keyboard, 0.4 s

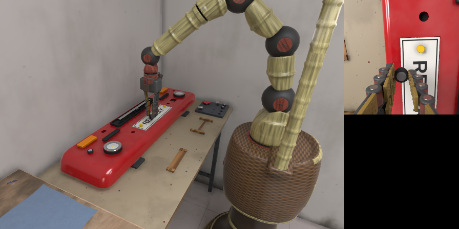R -84 504 991, 1 100 1, -91 0 42, 21. Base. Camera 1471, 2 46 89, 100 -3 0

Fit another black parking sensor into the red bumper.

> a65 f9 s53 x21
